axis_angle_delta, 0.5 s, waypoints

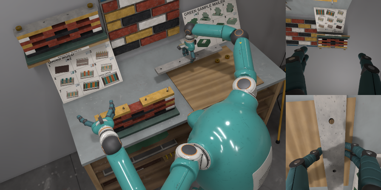R 513 -460 115, 0 0 -100, 90 -43 1, 49, tips 0 -34 145, 12 33 147, -12 33 146. L 434 347 461, 88 -41 -24, 42 91 0, 126, tips 0 75 145, 12 -74 147, -12 -74 147. Base. Camera -280 718 1421, 48 -44 -76, -75 -65 -10

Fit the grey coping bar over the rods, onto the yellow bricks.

right position: 1.0 19.7 7.3; rotation: 0.85 0.51 0.14 0.3; gripper: 3.4; thumb: 0.0 3.5 -1.4; index: 0.0 -2.9 -0.9; middle: 0.0 -2.8 -0.9
left position: 0.0 0.1 -0.1; rotation: -0.45 0.89 0.02 0.1
base: 0.0 0.0 0.0
